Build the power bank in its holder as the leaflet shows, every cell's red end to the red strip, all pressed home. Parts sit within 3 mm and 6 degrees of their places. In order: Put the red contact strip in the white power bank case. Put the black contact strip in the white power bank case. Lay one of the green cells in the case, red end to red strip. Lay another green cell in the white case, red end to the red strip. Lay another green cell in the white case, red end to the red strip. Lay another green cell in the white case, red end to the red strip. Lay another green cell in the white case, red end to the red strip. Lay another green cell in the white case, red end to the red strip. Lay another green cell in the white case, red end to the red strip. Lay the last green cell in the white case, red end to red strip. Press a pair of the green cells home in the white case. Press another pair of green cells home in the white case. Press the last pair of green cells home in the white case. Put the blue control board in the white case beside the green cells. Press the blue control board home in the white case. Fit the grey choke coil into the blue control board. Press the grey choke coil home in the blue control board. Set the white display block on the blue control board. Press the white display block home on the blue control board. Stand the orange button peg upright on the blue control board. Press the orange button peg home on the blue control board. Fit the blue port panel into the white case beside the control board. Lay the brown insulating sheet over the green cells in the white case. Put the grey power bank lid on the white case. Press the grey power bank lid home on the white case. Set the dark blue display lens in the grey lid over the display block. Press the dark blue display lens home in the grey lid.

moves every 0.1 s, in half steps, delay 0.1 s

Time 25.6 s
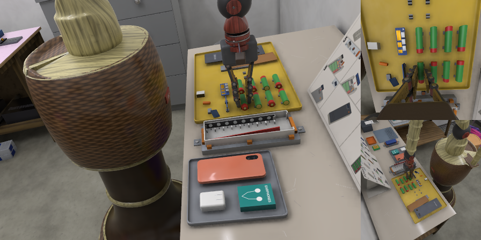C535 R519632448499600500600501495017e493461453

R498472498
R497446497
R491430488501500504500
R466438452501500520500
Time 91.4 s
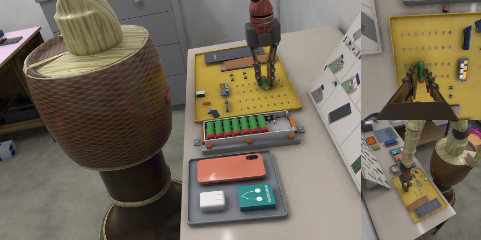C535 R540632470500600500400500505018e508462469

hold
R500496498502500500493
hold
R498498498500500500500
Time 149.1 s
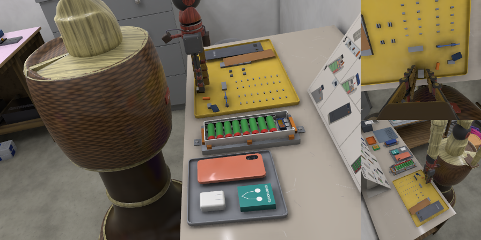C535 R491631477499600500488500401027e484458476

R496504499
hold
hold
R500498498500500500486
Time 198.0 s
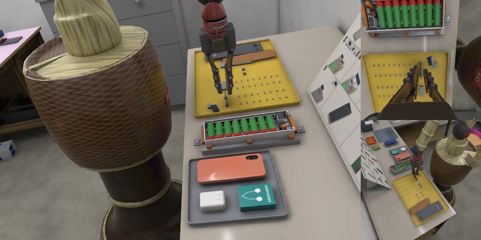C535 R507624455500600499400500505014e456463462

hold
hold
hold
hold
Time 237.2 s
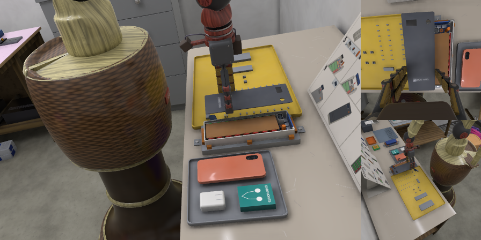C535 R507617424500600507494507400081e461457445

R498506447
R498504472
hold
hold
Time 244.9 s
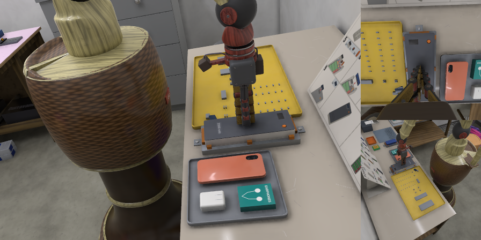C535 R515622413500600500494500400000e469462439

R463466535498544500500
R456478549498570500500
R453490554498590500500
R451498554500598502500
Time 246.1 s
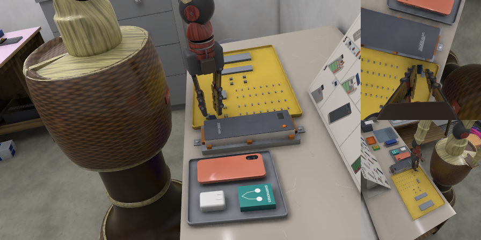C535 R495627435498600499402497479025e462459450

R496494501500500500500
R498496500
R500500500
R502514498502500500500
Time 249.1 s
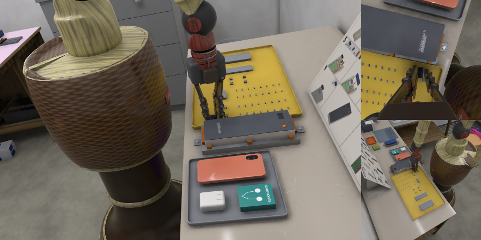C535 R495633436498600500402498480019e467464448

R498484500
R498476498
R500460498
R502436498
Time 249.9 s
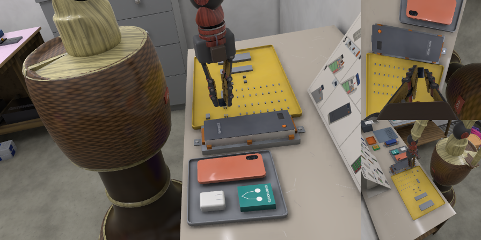C535 R510617429499600501401499489019e464456448

R617500445500524498500
R599502451499522496500
R577504462499516496500
R555510473
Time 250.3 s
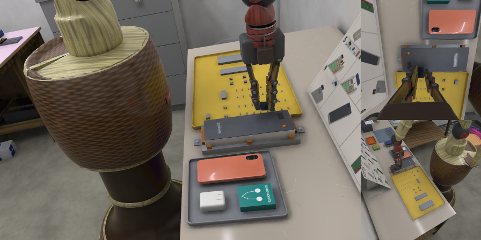C535 R532618418499600501400499505019e477463442

R533510484
R513504493
hold
hold
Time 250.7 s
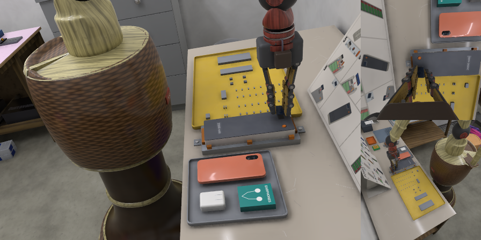C535 R537620415500600501400500505019e480466441

hold
hold
R502506502
R505512503
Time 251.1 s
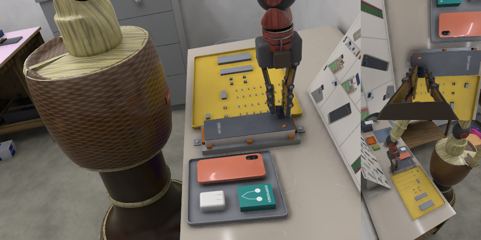C535 R537621416500600500400500505019e481466441

R502512502
R500508500
R498506500
R498504500498500500506
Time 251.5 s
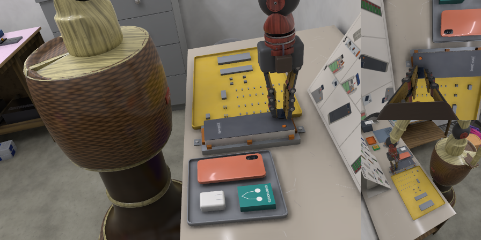C535 R537623416500600500400500505019e482468440

hold
hold
hold
hold
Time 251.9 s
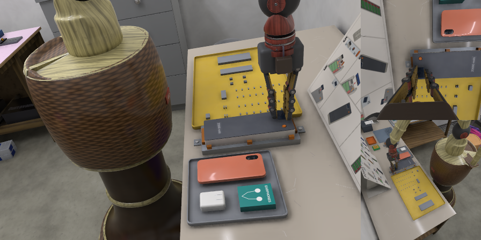C535 R538624416499600500400499505022e483469440

hold
hold
hold
R498490500
R498484500500500500475
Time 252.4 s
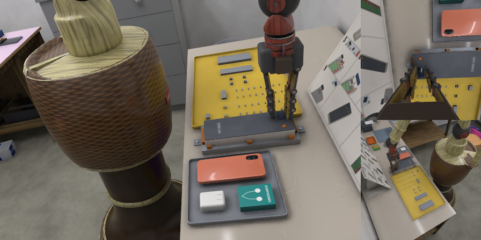C535 R538623416499600500400499505025e482468440

R498490502
R497500503
hold
hold
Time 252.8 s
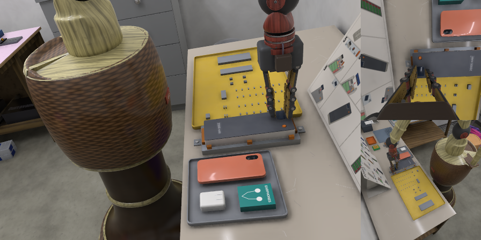C535 R537623416499600500400499505020e482468441

hold
hold
hold
R498498500
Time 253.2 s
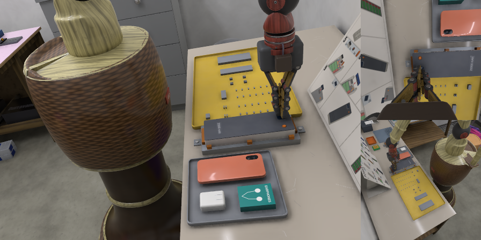C535 R537623416499600500400499505000e482468441

R498502500
R498508500
R498520500
R496528501
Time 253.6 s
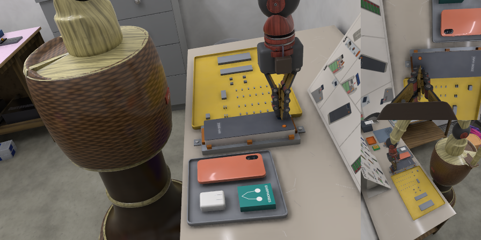C535 R537624416500600500400500505000e483469440

R496532501
R496532501
R496518501
R498504500
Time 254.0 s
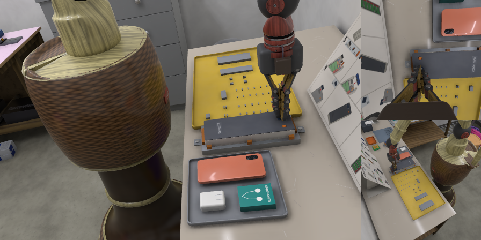C535 R537624416500600500400500505000e484470440

R498500500
hold
hold
R494492501
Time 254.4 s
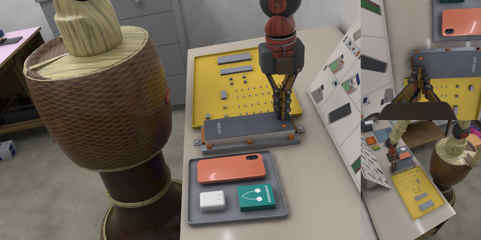C535 R538624416499600500400499505000e483469440

R494478501500500500540
R496448501500500500540
R496420501500500500540
R493402504500500500540
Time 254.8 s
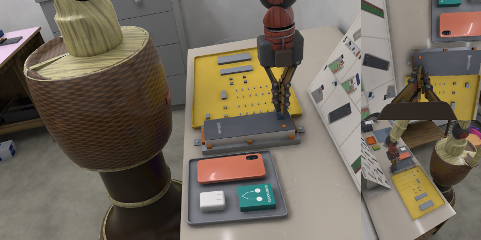C535 R537615416500600500400500505002e478463442

R489396505500500500540
R483406508500500500540
R481420508502500500540
R483440506502500502540
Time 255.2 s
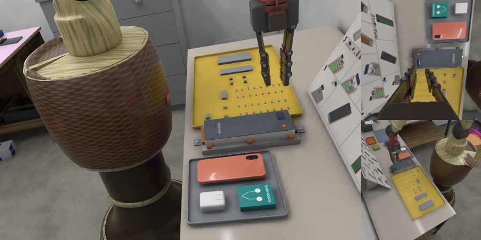C535 R534596417501600500400501505034e467451447

R487454505500500502540
R491476504500500502540
R496490501500500502538
hold
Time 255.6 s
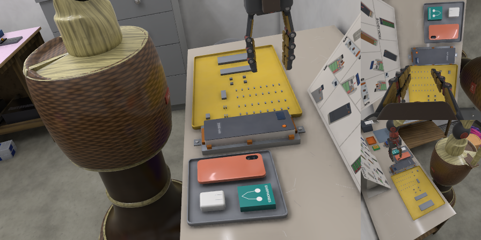C535 R533590418500600500400500505070e463448449

hold
R498496500
hold
hold
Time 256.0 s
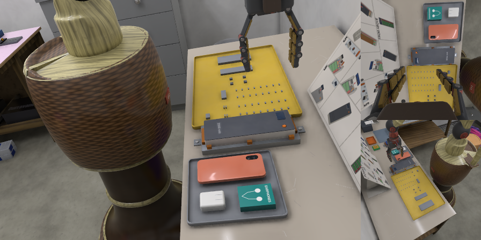C535 R533590418499600500400499505090e463448449

hold
hold
hold
hold
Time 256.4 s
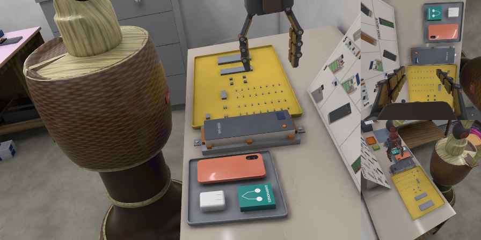C535 R533590418499600500400499505090e463448449

hold
hold
hold
hold
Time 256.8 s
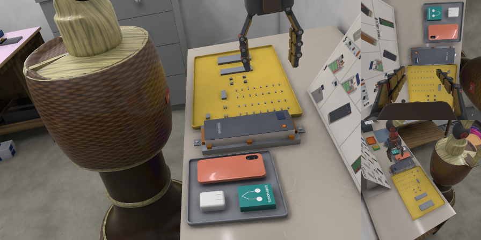C535 R533590418499600500400499505090e463448449

done
